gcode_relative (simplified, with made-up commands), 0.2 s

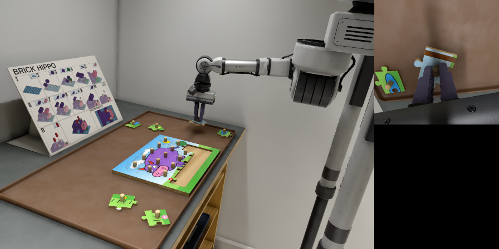R 634 -297 70, 0 -1 -100, 100 9 0, 11. Base. Camera 273 839 482, 32 -88 -35, -92 -37 10

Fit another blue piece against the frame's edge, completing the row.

G91 G1 X-5.7 Y22.7 Z0.7 A-0.6 B-0.1 C-18.6 S0.0
